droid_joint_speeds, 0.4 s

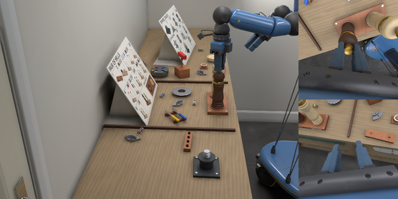R joints -35 -21 138 -26 -80 -147, 408 -105 1004, 71 -3 -71, -5 -100 0, 36. L joints -7 48 59 0 -107 135, 686 146 1024, 0 0 -100, -79 -62 0, 21. Torso joints 739. Base. Camera 1323 1490 1614, -21 -87 -45, -97 25 -4

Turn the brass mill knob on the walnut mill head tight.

[0.00, 0.00, 0.00, 0.00, 0.00, 0.00, 0.62, 0.00, 0.01, -0.01, 0.00, 0.00, -2.25, 0.88, 0.000, 0.000, 0.000, 0.000]
